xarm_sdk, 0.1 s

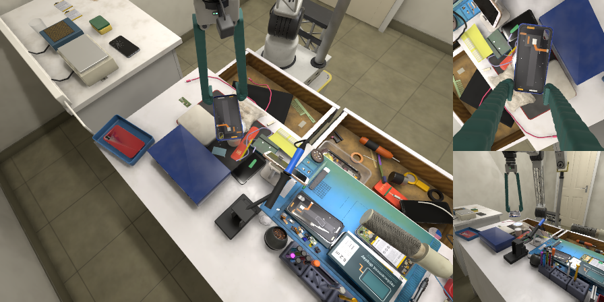R 720 244 212, -9 -9 -99, 78 -62 -2, 71. Camera 1013 578 728, -28 -34 -90, -71 70 -4
arm.set_servo_cartesian([719.8, 243.7, 212.5, -179.0, 7.1, 51.5])
arm.set_gripper_position(318)

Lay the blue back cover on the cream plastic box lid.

arm.set_servo_cartesian([732.9, 206.7, 204.3, -179.9, 7.7, 61.3])
arm.set_gripper_position(278)
